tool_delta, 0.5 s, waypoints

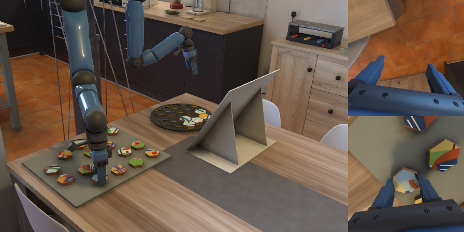R -248 794 1134, 1 100 0, -37 0 93, 53. L 125 704 2101, 21 97 6, -29 0 96, 94. Base. Camera 1568, 1 43 90, 100 -3 0

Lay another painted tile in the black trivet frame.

R433550467500500501490 L500500500 B500500500
